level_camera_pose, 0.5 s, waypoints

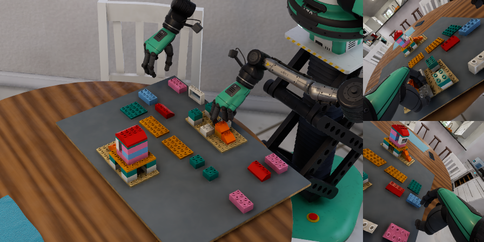R -63 1064 1621, 0 100 0, -81 0 -58, 40, tips 15 19 124, 23 74 125, 7 74 125, -10 40 66, -22 39 59. L 139 1124 1433, -2 100 1, 83 1 56, 25, tips 14 -26 124, 23 -66 125, 6 -66 124, -10 -43 56, -22 -42 51. Base. Camera 1162, 1 62 79, 100 -1 0
R484766655500600500419500442040t500500500i500500500m500500500r500500500l500500500 L535781608498600501583501556025t500500500i500500500m500500500r500500500l500500500 B500500500

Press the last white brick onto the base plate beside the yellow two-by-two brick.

Rt499500500l500500499 L535781608498600501583501556013t500501500i500499500
